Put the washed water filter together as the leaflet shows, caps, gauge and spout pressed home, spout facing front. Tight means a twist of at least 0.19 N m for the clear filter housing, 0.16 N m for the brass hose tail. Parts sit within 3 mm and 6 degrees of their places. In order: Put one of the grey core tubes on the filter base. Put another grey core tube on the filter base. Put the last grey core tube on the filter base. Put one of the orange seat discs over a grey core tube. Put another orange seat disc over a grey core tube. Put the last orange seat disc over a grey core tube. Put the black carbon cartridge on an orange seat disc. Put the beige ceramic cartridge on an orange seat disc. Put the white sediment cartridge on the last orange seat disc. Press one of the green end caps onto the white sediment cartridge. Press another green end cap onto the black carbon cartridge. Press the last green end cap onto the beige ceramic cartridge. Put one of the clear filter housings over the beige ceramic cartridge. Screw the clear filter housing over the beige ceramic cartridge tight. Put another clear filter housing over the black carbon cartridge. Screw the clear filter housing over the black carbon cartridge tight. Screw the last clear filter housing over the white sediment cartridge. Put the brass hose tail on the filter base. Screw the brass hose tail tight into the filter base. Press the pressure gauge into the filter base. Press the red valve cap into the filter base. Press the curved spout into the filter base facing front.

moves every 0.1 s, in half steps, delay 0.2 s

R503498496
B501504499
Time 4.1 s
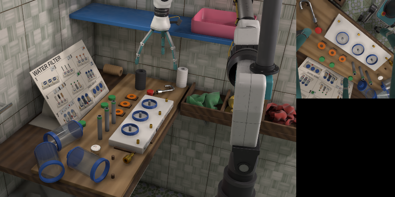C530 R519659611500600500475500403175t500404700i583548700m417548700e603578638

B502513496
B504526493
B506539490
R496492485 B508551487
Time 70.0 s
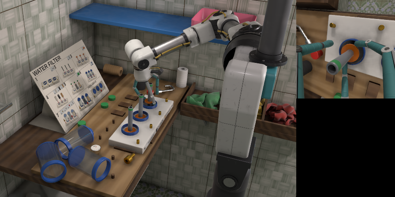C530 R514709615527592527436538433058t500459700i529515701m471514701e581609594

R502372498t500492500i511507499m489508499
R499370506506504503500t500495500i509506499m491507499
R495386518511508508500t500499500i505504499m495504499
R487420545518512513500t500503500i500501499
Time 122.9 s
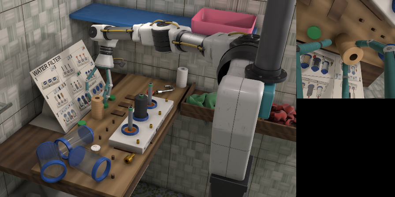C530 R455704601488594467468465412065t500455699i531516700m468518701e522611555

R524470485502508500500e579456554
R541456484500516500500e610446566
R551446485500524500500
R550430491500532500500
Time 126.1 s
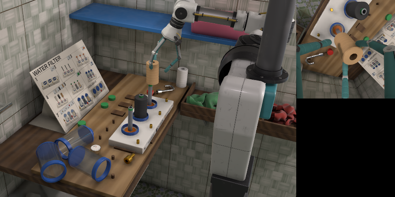C530 R518665612467594508409466522065t500455699i531516700m468517701e622601560

R490498497
R490498497
hold
hold
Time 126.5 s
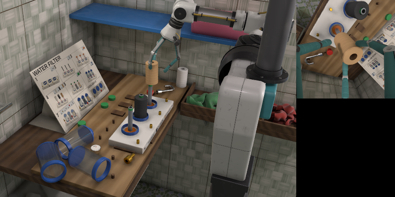C530 R516666612467594508408466522065t500455699i531516700m468517701e621600560

hold
hold
R499506496
R499516496e498508500
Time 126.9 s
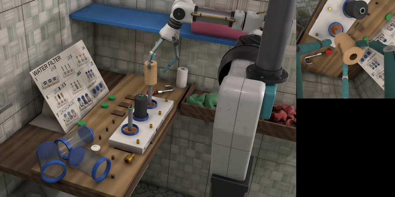C530 R516666612467594508408466522065t500455699i531516700m468517701e620600561

R501528496
R503536496
R507556495
R507576495
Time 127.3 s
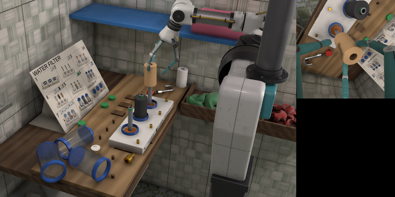C530 R515669612467594508409466522065t500455699i531516700m468517701e620601561

R507592495
R505596497
R505586497
R503566496
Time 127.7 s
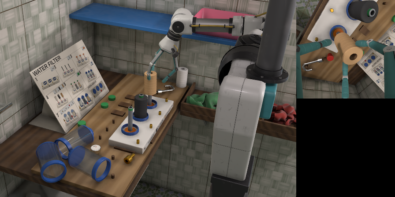C530 R516683612467594508408466522065t500455699i531516700m468517701e619600561

R503538496
R501516496
hold
hold
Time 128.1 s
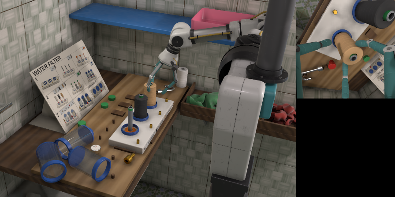C530 R516694612467594508408466522065t500455699i531516700m468517701e618600562

hold
R501498496500502500500i497500500m503500500
Ri500500501m500500501
Rt500499500i501501500m499501500
R503492496t500498500i501501500m499501500
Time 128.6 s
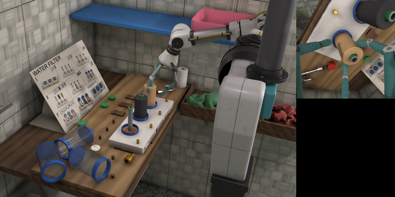C530 R516695612467594508409466522065t500455699i531516701m467517701e618600562

R507472495500498500500t500497500i502502499m498501499e511506494
R513448494t500496500i503502500m498502500e520510489
R521426497507498495500i505503499m496503499e526508486
R524420501516498490500t500499500i506505499m494504499e522506487
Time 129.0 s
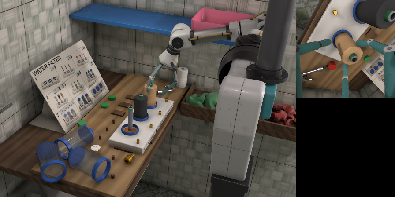C530 R517693612467594508409466522070t500452699i533518700m466518701e620601561

R525438520522496485500t500502500m496503499
R526466540527494482500t500504500
R532500561532492476500t500504500
R538520574537492471500m501500499
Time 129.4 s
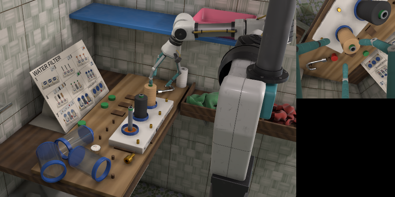C530 R521681614472595516407469518080t500451699i539522699m460522700e622601559

R541532579539492467500i499500500
R545538579539492467500
R547540578539492465500
R549540578539492465500
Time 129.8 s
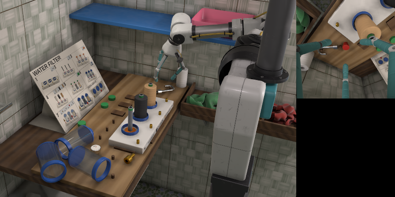C530 R528685628487593534402483508078t500455699i540523699m461522699e618599562

R550538576538492463500
R552538576536492461500
R554536577534494460500
R556534577534496459500
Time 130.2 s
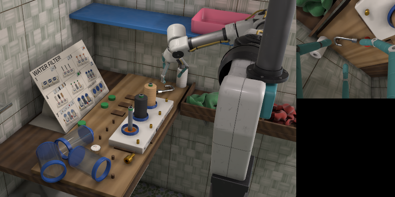C530 R538692644503584554400503502077t500455699i539523699m461522699e611599565

R555530579532496458500
R553528582532496460500
R544522585525498465500
R534516586520498473500
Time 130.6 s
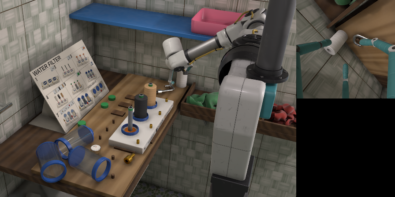C530 R548697659521570569404527502077t500455699i539523699m461522699e601601568

R523508580512500484500
R515502567
R508498542
R505496519
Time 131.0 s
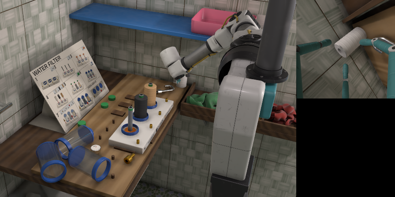C530 R554700674530558576409541505077t500455699i539523699m461522699e590604570

hold
hold
hold
R502512498
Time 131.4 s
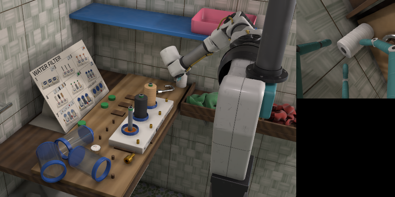C530 R554700678530557576409541505077t500455699i539523699m461522699e589605571

R502528498
R502540498
R500540498
R501526496
hold
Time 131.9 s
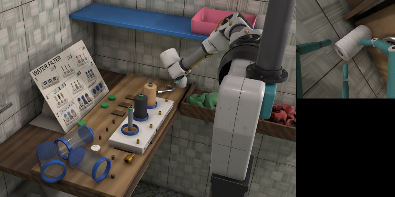C530 R555705679530557576409541505077t500455699i539523699m461522699e585607571

hold
hold
Rt500509500m508495500
hold
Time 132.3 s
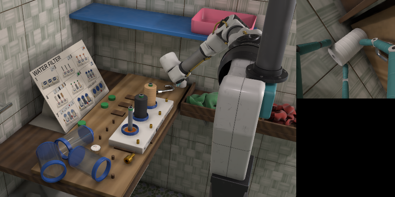C530 R555707679530557576409541505077t500455699i539523699m461522699e584608571

Rt500509500m508496500
Rt500508500m507496500
Rm507496501
Rt500506500
Rm506494500
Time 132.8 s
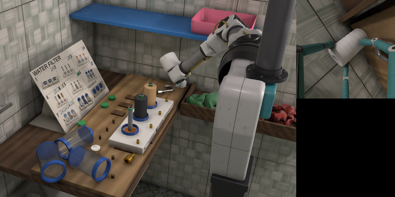C530 R555707679530557576409541505066t500464700i539523699m468520700e584608571

Rm507494499
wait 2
R501476494500496500500
R498454488500490500500
R492430469500478500500
